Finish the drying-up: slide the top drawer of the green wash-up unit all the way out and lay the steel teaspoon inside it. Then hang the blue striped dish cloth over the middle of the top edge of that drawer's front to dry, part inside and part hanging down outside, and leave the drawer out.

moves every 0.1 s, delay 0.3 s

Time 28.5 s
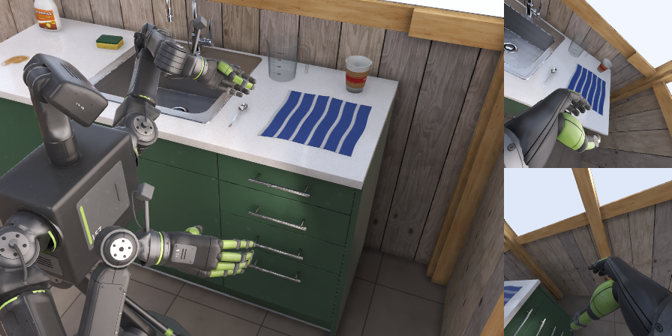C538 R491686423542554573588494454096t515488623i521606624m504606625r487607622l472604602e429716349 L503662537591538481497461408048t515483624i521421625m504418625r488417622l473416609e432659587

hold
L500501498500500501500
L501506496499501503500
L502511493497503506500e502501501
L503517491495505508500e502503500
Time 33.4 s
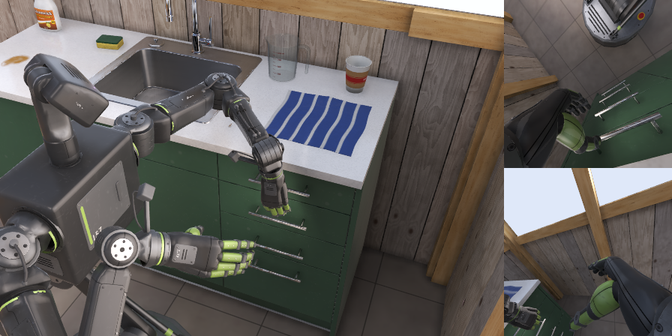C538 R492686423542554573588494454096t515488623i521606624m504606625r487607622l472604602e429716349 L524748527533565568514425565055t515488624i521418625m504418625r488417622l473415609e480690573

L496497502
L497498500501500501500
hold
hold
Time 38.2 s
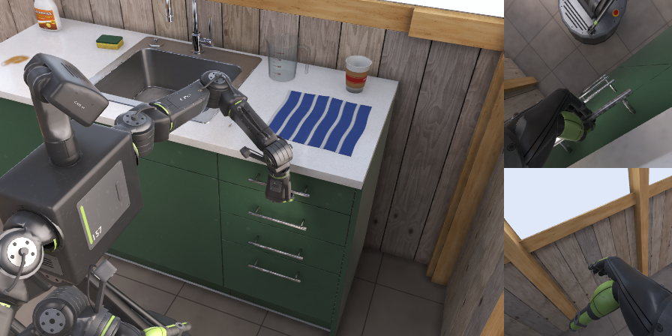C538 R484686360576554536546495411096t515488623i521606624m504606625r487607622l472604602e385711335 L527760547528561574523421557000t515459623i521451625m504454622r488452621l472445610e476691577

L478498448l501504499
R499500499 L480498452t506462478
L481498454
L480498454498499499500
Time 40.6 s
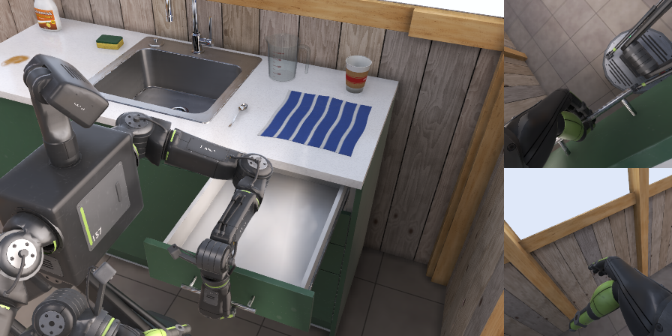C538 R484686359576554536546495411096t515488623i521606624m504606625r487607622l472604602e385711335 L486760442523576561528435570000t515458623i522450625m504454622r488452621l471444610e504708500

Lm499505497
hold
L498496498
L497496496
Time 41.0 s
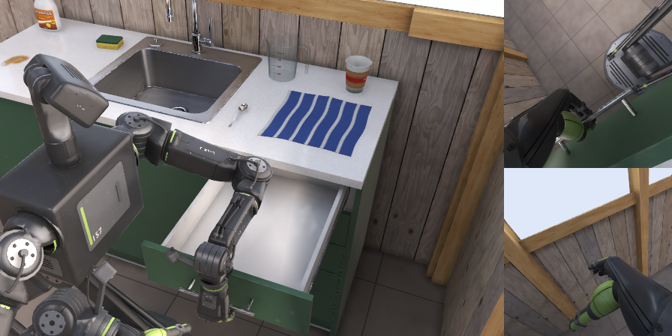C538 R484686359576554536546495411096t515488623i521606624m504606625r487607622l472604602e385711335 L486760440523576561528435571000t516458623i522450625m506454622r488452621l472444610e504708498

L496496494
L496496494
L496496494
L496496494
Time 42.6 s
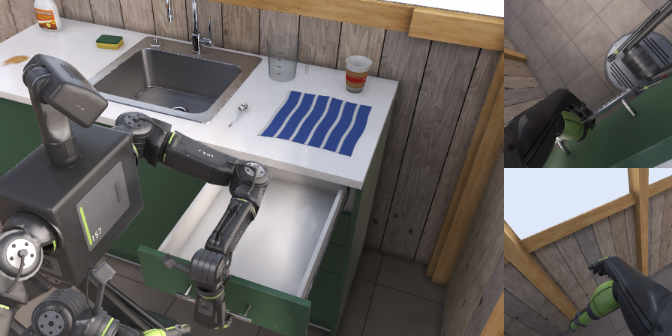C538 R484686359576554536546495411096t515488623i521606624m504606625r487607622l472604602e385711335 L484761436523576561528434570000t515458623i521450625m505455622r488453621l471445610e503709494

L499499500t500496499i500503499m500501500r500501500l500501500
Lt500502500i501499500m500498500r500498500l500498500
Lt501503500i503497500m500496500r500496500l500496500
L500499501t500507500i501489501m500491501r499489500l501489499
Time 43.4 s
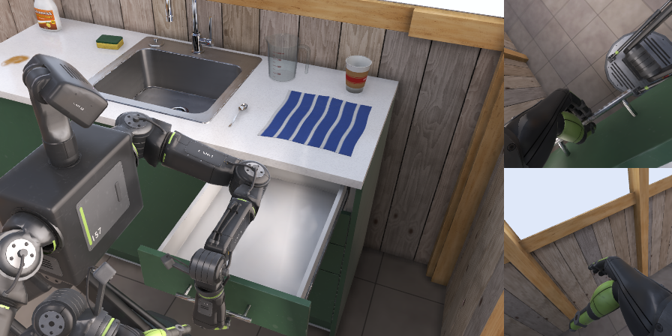C538 R484686359576554536546495411096t515488623i521606624m504606625r487607622l472604602e385711335 L484761436523576561528435570010t515467624i521440626m504445623r487442621l472434610e503709494

L497491495
L497486492
L496479491
L496471493499500500500e503476492
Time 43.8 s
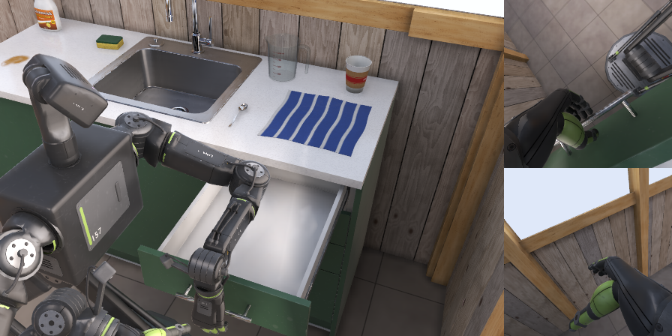C538 R484686359576554536546495411096t515488623i521606624m504606625r487607622l472604602e385711335 L483759434523576561528435570030t515476624i521431626m504432625r488431622l472428609e503708492

L498465500497499499500e506468499
L501460509494497499500e508472512
L504457520491494498500e511469529
L507456531488492498500e511468543
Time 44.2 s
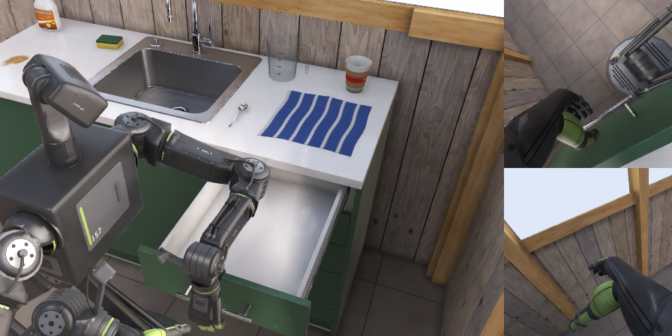C538 R484686359576554536546495411096t515488623i521606624m504606625r487607622l472604602e385711335 L482749431523576560528436571030t515476624i521431626m504431625r488430622l472428609e503702489

L508456539486491498500e509476555
L508459545486491498500e503484562
L508462548487490498500
L508464551489489498500
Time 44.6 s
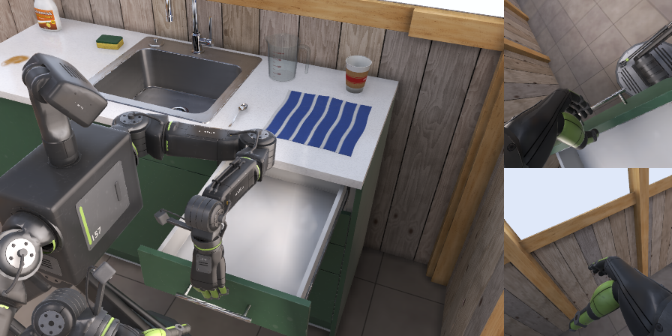C538 R484686359576554536546495411096t515488623i521606624m504606625r487607622l472604602e385711335 L485728442520586547517449585030t515476624i521431626m504431625r488430622l472428609e508687508

L507467553490489498500
L507472554491489498500
L507476556492489498500
L506479557493488498500
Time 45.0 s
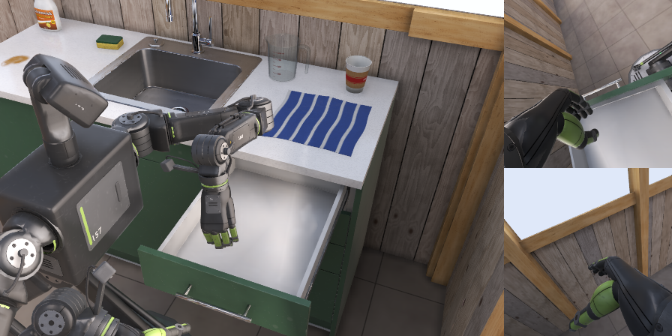C538 R484686359576554536546495411096t515488623i521606624m504606625r487607622l472604602e385711335 L487714461518592535503464593030t515476624i521431626m504431625r488430622l472428609e506683530

L505483557494488499500
L504487558495488499500
L504490559496488498500
L503493559497487498500
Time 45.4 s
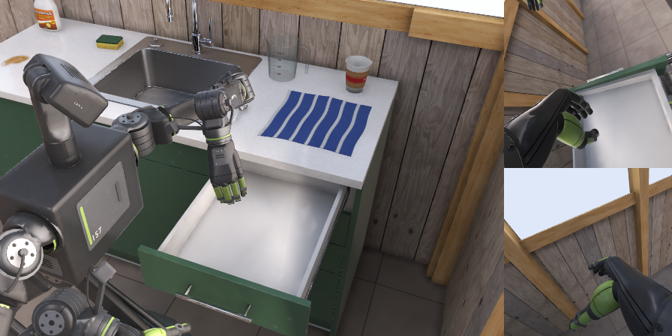C538 R484686359576554536546495411096t515488623i521606624m504606625r487607622l472604602e385711335 L490704488516596525483478596030t515476624i521431626m504431625r488430622l472428609e486683567

L503497559498487498500
L503500560498487498500e421506527
L502502560498486498500
L502505559498485498500
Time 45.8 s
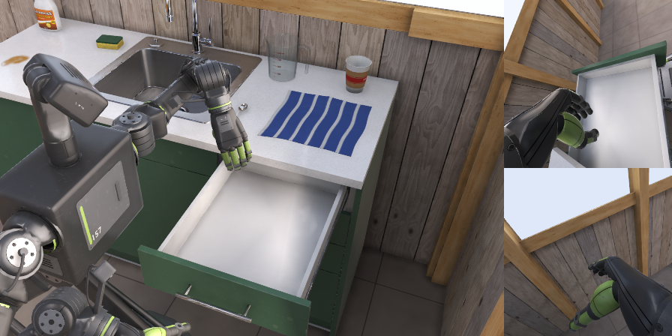C538 R484686360576554536546495411096t515488623i521606624m504606625r487607622l472604602e385711335 L491701511515596522467484593030t515476624i521431626m504431625r488430622l472428609e463684585

L502508559499485498500
L501510559499485497500e446513495
L501512559499484497500e454513492
L501514559499483497500e460513491
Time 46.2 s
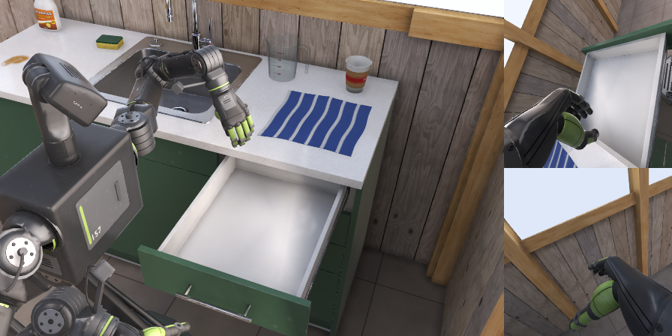C538 R484686360576554536546495411096t515488623i521606624m504606625r487607622l472604602e385711335 L491703537513597521447488584030t515476624i521431626m504431625r488430622l472428609e429687592

L501516559499482497500e467511490
L501518558499482498500e474511491
L501518557499481497500e479509491
L501520554498481497500
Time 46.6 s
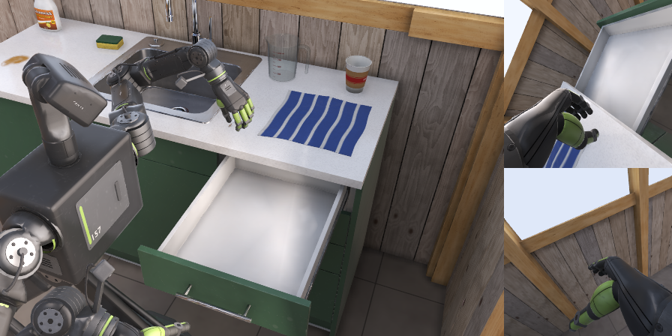C538 R484686360576554536546495411096t515488623i521606624m504606625r487607622l472604602e385711335 L491709564512597522428493569030t515476624i521431626m504431625r488430622l472428609e407692589

L501518548498483497500
L501515538499486498500
L501510525499490499500
L502505514500494499500
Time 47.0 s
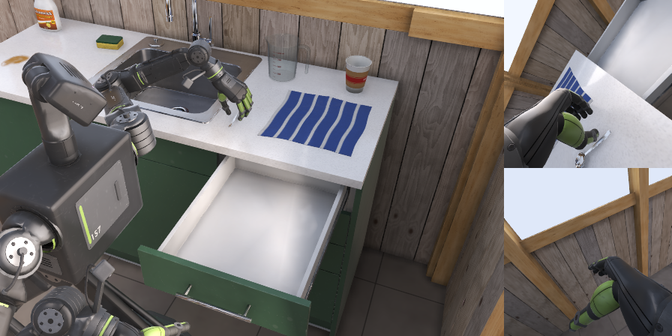C538 R484686360576554536546494411096t515488623i521606624m504606625r487607622l472604602e385711335 L490719591509597521410499544030t515476624i521431626m504431625r488430622l472428609e397697585

L502501505
hold
L501499499500500500500
hold
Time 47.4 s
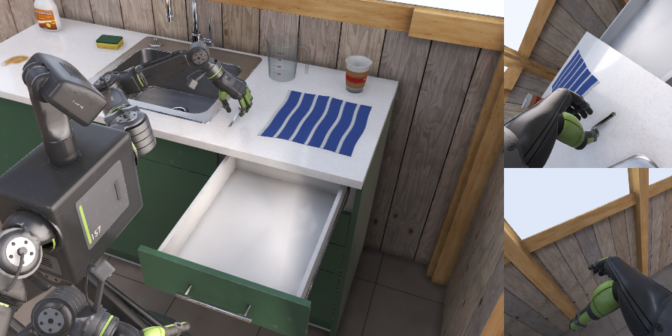C538 R484686360576554536546494411096t515488623i521606624m504606625r487607622l472604602e385711335 L490722599509597521406501534030t515476624i521431626m504431625r488430622l472428609e396698584

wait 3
L502499498
L503500498
hold
L501499499
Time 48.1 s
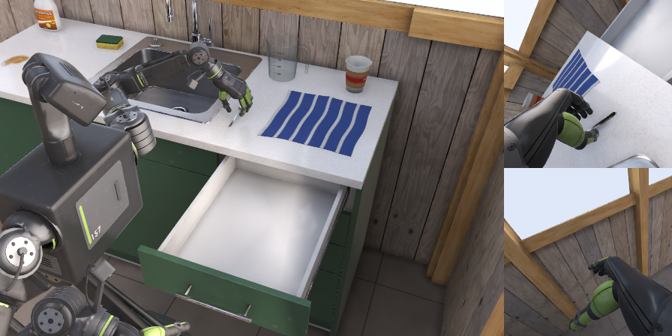C538 R484686360576554536546494411096t515488623i521606624m504606625r487607622l472604602e385711335 L490722599509597521406501534030t515476624i521431626m504431625r488430622l472428609e396698584

hold
hold
Lt500501500i500498500
Lt499508502i499489502m500508494r500505497l500502500
Lt499521502i497476502m500519478r501522485l503514495
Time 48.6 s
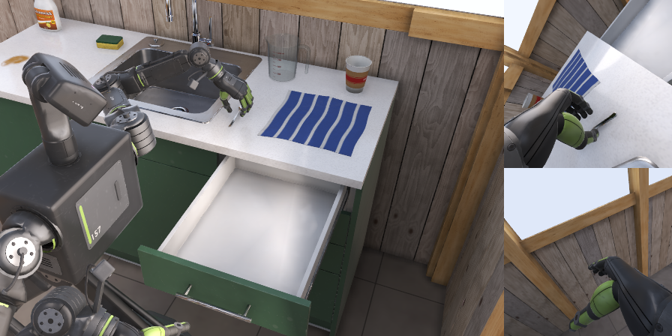C538 R484686360576554536546494411096t515488623i521606624m504606625r487607622l472604602e385711335 L490722599509597521406501534030t515476624i521431626m504431625r488430622l472428609e396698584

Lt500530499i495472499m501524460r502528467l506530479
Lt501527497i496476496m502515460r502523454l506530462
Li497487496m501504476r501508461l502517462
Lm500502491r501501482l501504475
Lm500500495r500500496l500499487
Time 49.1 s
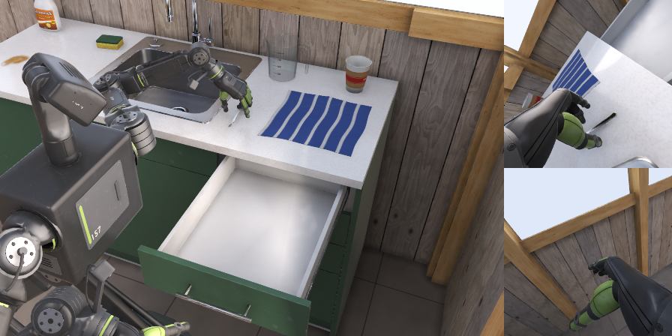C538 R484686360576554536546494411096t515488623i521606624m504606625r487607622l472604602e385711335 L490722599509597521406501534051t514495626i518407628m505451602r489452605l477444602e396698584

Lr500500498l500499495
Lr500499497l501499497
Ll501500499
hold
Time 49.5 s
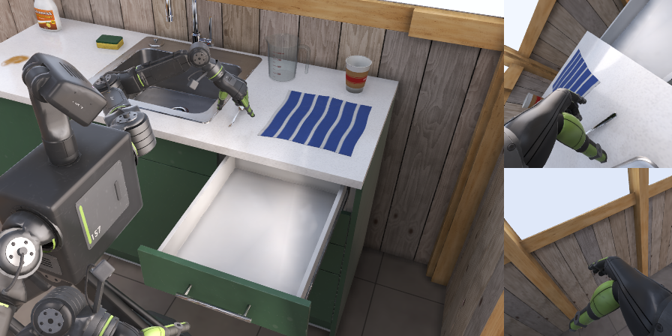C538 R484686360576554536546494411096t515488623i521606624m504606625r487607622l472604602e385711335 L490722599509597521406501534070t515512623i515397624m506457577r490461569l478462563e396698584

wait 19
L501500499t500487501i500509501
L500502499t500484500i500512501
L500503499t500486498i500511500
L500504499500501501500t500491493
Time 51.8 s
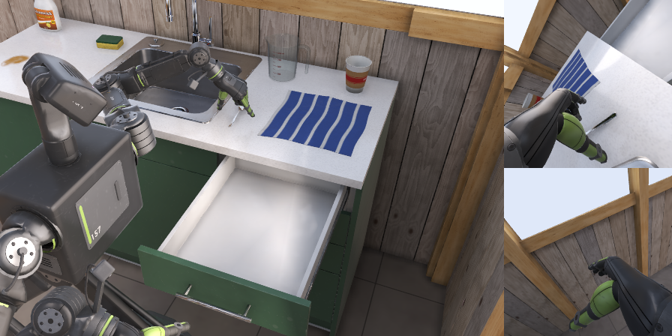C538 R484686360576554536546494411096t515488623i521606624m504606625r487607622l472604602e385711335 L490722599509597521406501534070t515511623i515397624m506456574r490460566l479461560e396698584

L501505499t500489486i500508489
L501505499t500490485i500511482
L500504499t501489489i501510484
L500504499t501488495i501509492e500506499
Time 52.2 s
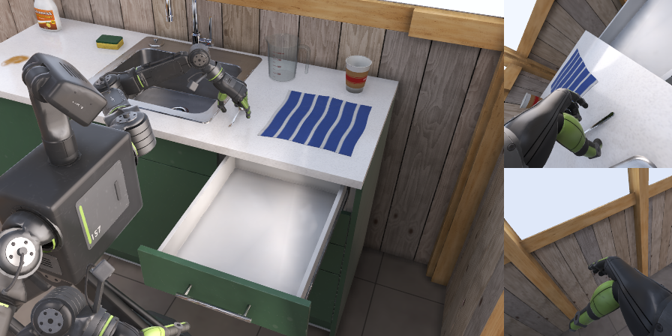C538 R484686360576554536546494411096t515488623i521606624m504606625r487607622l472604602e385711335 L490725599508597521406500535041t516490617i515413624m506456574r490460566l479461560e396698584

L500505500t501492498i502510498
L500505500500501500500t500497500i501511500
L500504499t501495500i501505500
L500505499t500500501i500501499
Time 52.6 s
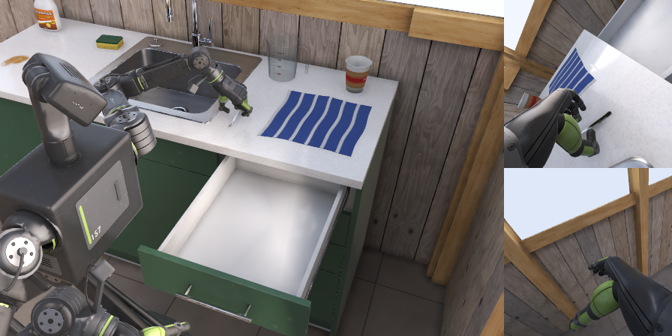C538 R484686360576554536546494411096t515488623i521606624m504606625r487607622l472604602e385711335 L490727599508597521406500535022t517478607i516425608m506456574r490460566l479461560e396700584

L500505499500500501500t500495498i501508497m500500498r500500498l500500498
L501504499t500499500i500502500m501500500r500500499l500500499
L501504499t500498498i500503499
L501505499t501490496i501509496m500500498r500500498l500500499
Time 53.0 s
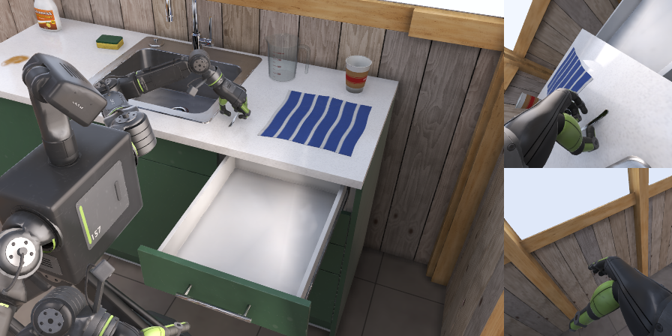C538 R484686360576554536546494411096t515488623i521606624m504606625r487607622l472604602e385711335 L489729599508597521407500536015t517474607i517432607m506456574r490460566l479461560e395701583

L501505499t500500501i500499501m500500501r500500501l500500501
L501505499t500502502
L500504500m500500502
L500504500
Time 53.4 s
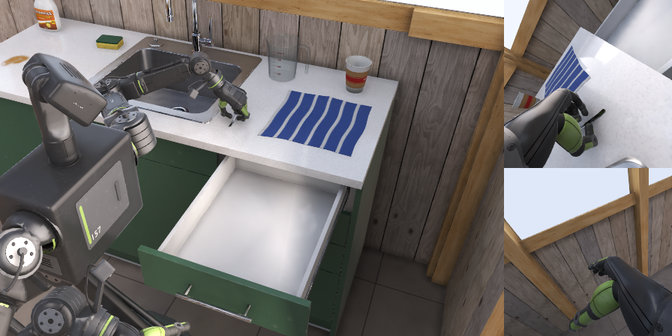C538 R484686360576554536546494411096t515488623i521606624m504606625r487607622l472604602e385711335 L490732599508597521407500536004t517467604i519441605m506456572r490460564l479461558e395701583

L501505499
L501499499i499498501
hold
hold
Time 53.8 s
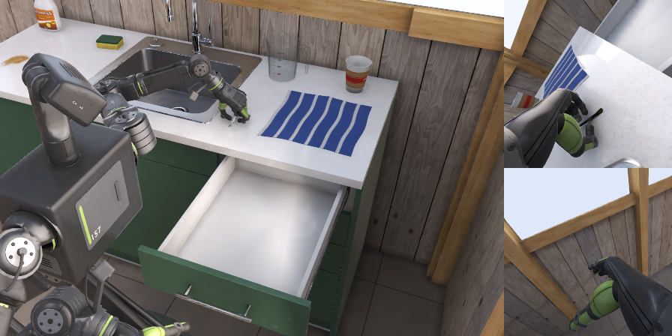C538 R484686360576554536546494411096t515488623i521606624m504606625r487607622l472604602e385711335 L490733599508597521407500536011t517472606i518436607m507456574r490460566l479461560e395702583

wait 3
Lt500495500i500504501
L501501499
Li500505500
L500501500i501505500
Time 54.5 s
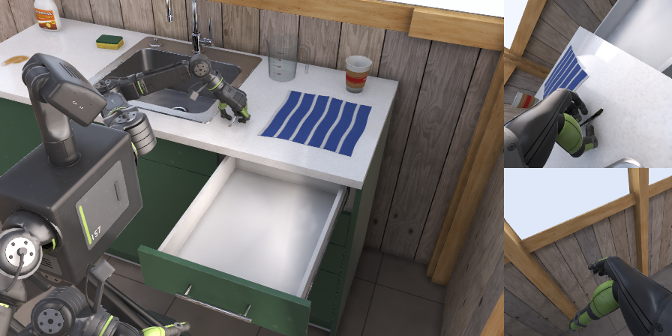C538 R484686360576554536546494411096t515488623i521606624m504606625r487607622l472604602e385711335 L490733599508597521407500536011t517472607i517434607m507456574r490460566l479461560e395702583

Li501505500
Lt500498500i500505501
Lt500497500i500505501
Lt500497500i500505501
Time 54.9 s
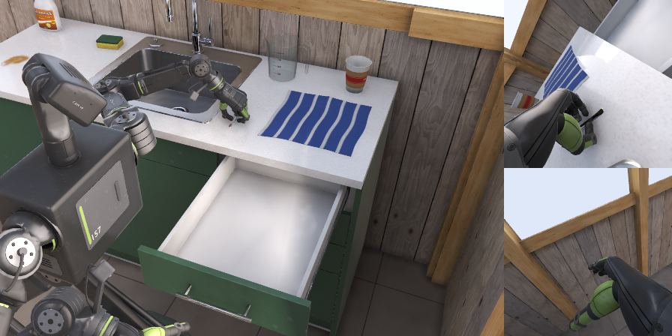C538 R484686360576554536546495411096t515488623i521606624m504606625r487607622l472604602e385711335 L490733599508597521407500536004t517467607i518439608m507456574r490460566l479461560e395702583

Lt501497500i501505500
Lt500501499i500501499
L500502500t501499498i501502498m500500499r500500499l500500499
Lt501497498i501503498m500500497r500500497l500500497
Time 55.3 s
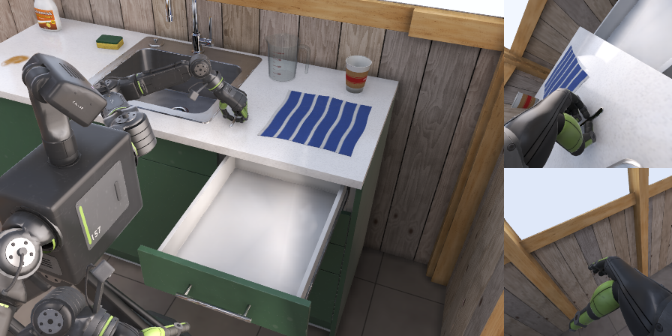C538 R484686360576554536546495411096t515488623i521606624m504606625r487607622l472604602e385711335 L490733599508597521407500536000t517465607i519445608m507456574r490460566l479461560e395702583

hold
Lm500500497r500500497l501500497
Li500503499m500500497r500500497l501499498
L500500500m500500497
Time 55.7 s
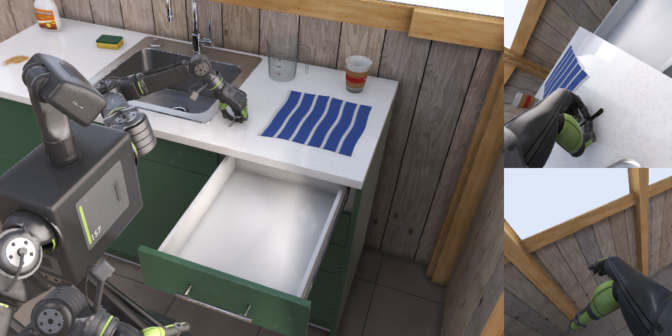C538 R484686360576554536546494411096t515488623i521606624m504606625r487607622l472604602e385711335 L490733599508597521407500536000t518465606i519446607m507456573r490460565l479461559e395702583

L500497500t500497498m500500497r500499498l500499499
L501491499
L501485498500501500500t500496499i500503499m500500498r499499498l500500499
L502478492501503500500t500498499i500502499l500500499
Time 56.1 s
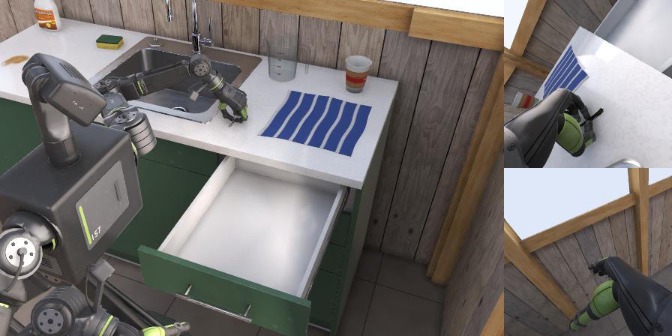C538 R484686360576554536546494411096t515488623i521606624m504606625r487607622l472604602e385711335 L489733599508597521407500536000t518464606i519447607m507456569r491460561l479460555e395702583

L504474483502505499500
L507476470503509499500
L510479459504513500500i500502499e512495506
L512485450504516500500
